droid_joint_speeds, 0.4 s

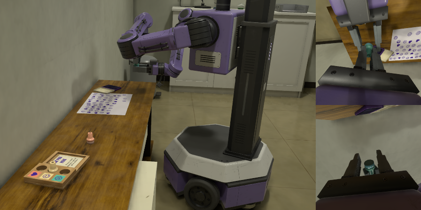R joints 96 23 37 119 -64 97 -73, 504 -27 115, 89 45 0, -45 89 0, 44. L joints 74 11 108 91 -70 -128 126, 497 -30 154, 17 2 -99, -12 99 0, 15. Torso joints 374. Base. Camera -344 1401 502, 42 -84 -34, -89 -45 3

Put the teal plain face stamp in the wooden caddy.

[-0.01, -0.01, 0.00, -0.01, 0.00, 0.00, 0.00, 0.54, 0.10, 0.27, 0.01, 0.30, 0.25, -0.11, 0.26, 1.00, 0.003, 0.000, 0.000, 0.000]
